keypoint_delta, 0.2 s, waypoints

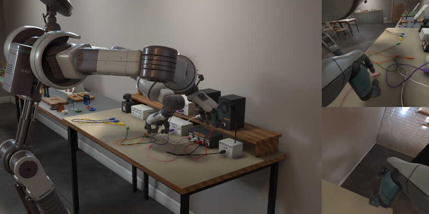R 227 534 1672, 21 97 15, 58 0 -81, 20, tips 24 30 133, 25 86 135, 9 54 93. L -12 688 2029, 14 92 37, 97 -6 -23, 14, tips 24 -34 133, 26 -82 135, 9 -54 93. Base. Camera 1571, 0 26 97, 100 0 0

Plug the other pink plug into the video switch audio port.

R500500500503501496498501504t500500500i500500500m500500499 L478525484470504505478500495t500500500i499500500m500500500 B500500500
